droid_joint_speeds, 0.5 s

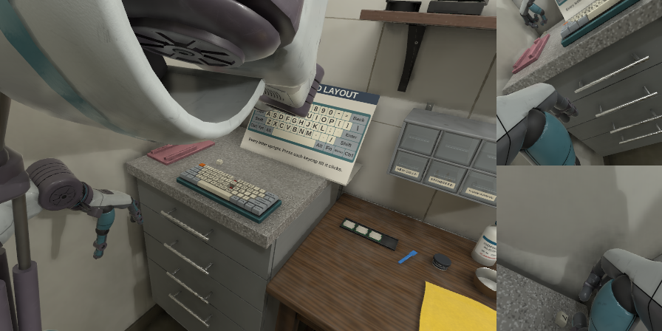R joints 77 0 -79 37 76 -28 -28, 939 170 916, 32 4 -95, 53 82 21, 9, tips 24 37 133, 26 79 135, 9 54 93. L joints -30 19 -9 137 -5 -60 22, 292 199 783, 2 2 -100, -100 1 -2, 119, tips 22 14 152, 30 -130 154, 6 -130 154. Torso joints 560. Base. Camera -162 -305 1332, 84 28 -47, 35 -93 7

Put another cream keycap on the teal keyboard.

[0.00, -0.01, 0.00, -0.01, 0.01, 0.00, -0.01, 0.92, 0.000, 0.000, 0.000, 0.000, 0.000, 0.000, 0.000, 0.000, 0.000, 0.00, 0.00, 0.00, 0.00, 0.00, 0.00, 0.00, 0.00, 0.000, 0.000, 0.000, 0.000, 0.000, 0.000, 0.000, 0.000, 0.000, 0.000, 0.000, 0.000, 0.000]
